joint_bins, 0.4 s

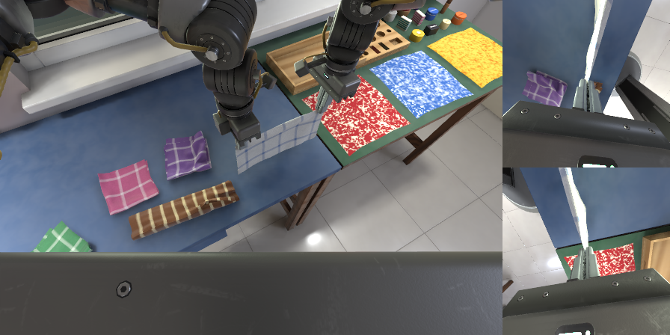R joints 105 21 -119 95 -64 14 45, 547 -180 926, -2 3 -100, 88 47 -1, 2. L joints 102 4 -108 109 -68 5 132, 438 23 926, 1 -4 -100, -88 -47 1, 2. Torso joints 733. Base. Head 0 62. Camera 114 0 1409, 47 0 -88, 0 -100 0

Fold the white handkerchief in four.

133 143 131 159 123 122 142 9 129 119 136 144 127 126 154 9 128 128 128 128 128 128
